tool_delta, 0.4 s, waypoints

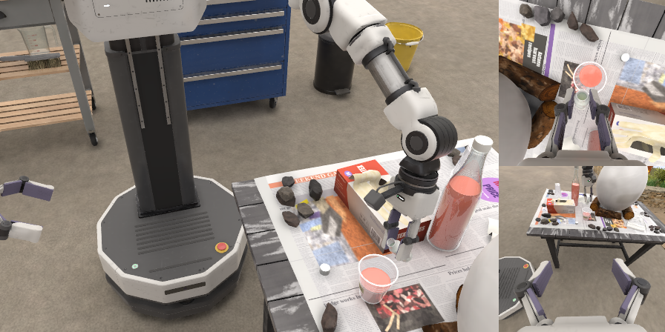R -320 520 502, 88 46 11, 20 -16 -97, 96. L 273 657 549, -10 97 -23, -45 16 88, 25. Camera 803, 0 64 77, 100 0 0

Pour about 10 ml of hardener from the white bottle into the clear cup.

R500500500500500500500 L499502501500500500495
